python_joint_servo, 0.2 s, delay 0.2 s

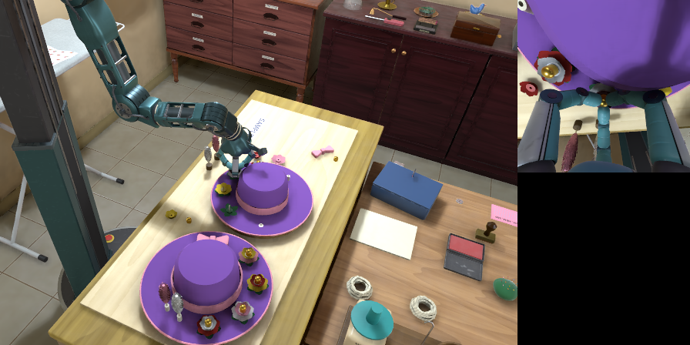R joints 28 10 94 31 -78 130, 462 -140 60, 0 0 -100, -92 -39 0, 9, tips 0 -13 136, 11 6 136, -12 7 136. Torso joints 837. Base. Camera 351 -1162 1001, 13 72 -68, 99 -13 5
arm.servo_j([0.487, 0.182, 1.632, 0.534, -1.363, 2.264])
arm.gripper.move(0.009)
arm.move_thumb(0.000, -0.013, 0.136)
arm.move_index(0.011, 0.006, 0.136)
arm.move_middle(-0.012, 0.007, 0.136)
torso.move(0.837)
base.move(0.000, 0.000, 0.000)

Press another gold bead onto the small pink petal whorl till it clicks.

arm.servo_j([0.487, 0.183, 1.636, 0.534, -1.365, 2.266])
arm.gripper.move(0.015)
arm.move_thumb(0.000, -0.017, 0.135)
arm.move_index(0.014, 0.008, 0.137)
arm.move_middle(-0.015, 0.009, 0.137)
